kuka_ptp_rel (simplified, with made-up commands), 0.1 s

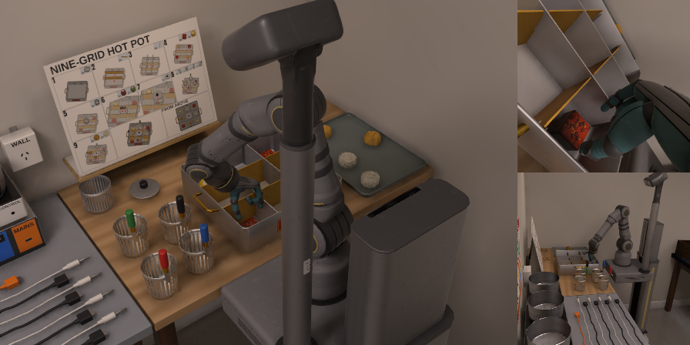R joints -11 6 12 131 -34 71 128, 316 8 83, -17 0 -99, 1 -100 0, 33, tips 12 8 105, 13 71 106, 5 36 62. Torso joints 519. Base. Camera -649 624 1109, 65 -44 -62, -58 -81 -3

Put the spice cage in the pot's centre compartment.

PTP_REL {A1 0.03, A2 -0.75, A3 -0.03, A4 -0.23, A5 0.19, A6 0.67, A7 -0.58}
GRIP(33.2)
